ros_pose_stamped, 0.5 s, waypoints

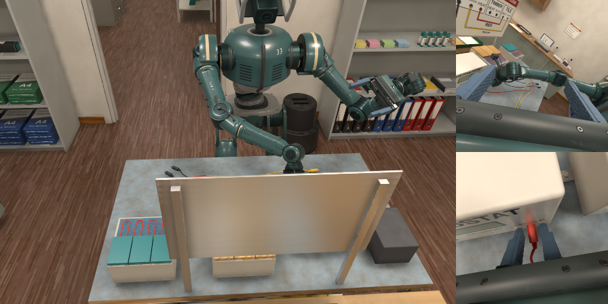R 658 41 47, 55 -2 -84, -2 -100 1, 26. L 464 271 366, 29 -95 -9, -88 -30 37, 110. Base. Camera 1347 -248 913, -76 7 -64, 9 100 1
right_pose: {position: {x: 0.6580, y: 0.0413, z: 0.0472}, orientation: {x: 0.958, y: -0.008, z: 0.285, w: 0.009}}
right_gripper: {position: 0.0256}
left_pose: {position: {x: 0.4645, y: 0.2711, z: 0.3657}, orientation: {x: 0.666, y: -0.320, z: 0.457, w: 0.496}}
left_gripper: {position: 0.1100}
base: {forward: 0.0000, left: 0.0000, turn_left: 0.000}

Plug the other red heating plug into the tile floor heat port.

right_pose: {position: {x: 0.6285, y: -0.0408, z: 0.0985}, orientation: {x: 0.954, y: 0.072, z: 0.291, w: 0.002}}
left_pose: {position: {x: 0.4646, y: 0.2710, z: 0.3659}, orientation: {x: 0.666, y: -0.320, z: 0.457, w: 0.496}}
base: {forward: -0.0001, left: 0.0000, turn_left: 0.000}
